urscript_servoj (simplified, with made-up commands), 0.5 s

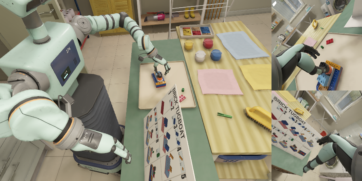R joints 17 129 -4 119 122 -54 49, 429 -361 353, 0 0 -100, 100 0 0, 81, tips 13 -10 103, 18 89 104, 3 90 105. L joints 48 68 -52 117 63 -71 80, 497 228 110, 2 -7 -100, -99 11 -3, 41, tips 13 -12 104, 21 -65 106, 5 -65 105. Torso joints 261. Base. Camera 570 -483 748, -23 64 -74, 97 22 -11
right: servoj([0.2920, 2.2517, -0.0628, 2.0733, 2.1306, -0.9511, 0.8621])
right: rq_move(0)
right: set_thumb([0.013, -0.010, 0.103])
right: set_index([0.018, 0.089, 0.104])
right: set_middle([0.003, 0.090, 0.105])
left: servoj([0.8398, 1.1903, -0.9041, 2.0506, 1.0910, -1.2464, 1.4049])
left: rq_move(125)
left: set_thumb([0.013, -0.012, 0.104])
left: set_index([0.021, -0.065, 0.106])
left: set_middle([0.005, -0.065, 0.105])
set_torso([0.261])
set_base([0.000, 0.000, 0.0000])

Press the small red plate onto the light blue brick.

right: servoj([0.2940, 2.2512, -0.0647, 2.0740, 2.1305, -0.9512, 0.8622])
left: servoj([0.8697, 1.1551, -0.9100, 2.0191, 1.1038, -1.2683, 1.4030])
left: rq_move(126)
left: set_index([0.021, -0.066, 0.106])
left: set_middle([0.005, -0.066, 0.105])
set_base([0.000, 0.000, -0.0001])
